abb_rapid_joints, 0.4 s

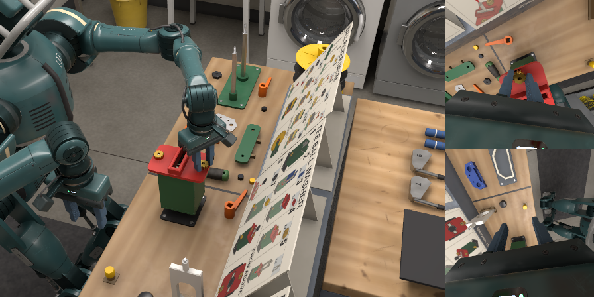R joints 129 66 -104 111 -68 104 -43, 379 -308 300, 1 0 -100, -100 0 -1, 50. L joints 95 8 -85 69 -88 98 -155, 518 3 198, 0 1 -100, -60 -80 -1, 25. Torso joints 363. Base. Camera 823 -865 1137, -20 69 -69, 96 29 1
T_ROB_R: MoveAbsJ [128.7,66.0,-103.5,111.1,-67.6,104.5,-43.5], vmax, fine, tool0;
T_ROB_R: g_MoveTo 50.4;
T_ROB_L: MoveAbsJ [95.0,8.2,-84.7,69.5,-87.9,97.7,-155.3], vmax, fine, tool0;
T_ROB_L: g_MoveTo 25.4;
Set_torso [362.7];
Set_base [0.0,0.0,0.0];

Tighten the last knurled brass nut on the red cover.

T_ROB_L: MoveAbsJ [94.9,8.4,-84.7,69.9,-87.9,97.6,-155.2], vmax, fine, tool0;
T_ROB_L: g_MoveTo 37.4;
Set_base [0.0,-0.1,0.0];
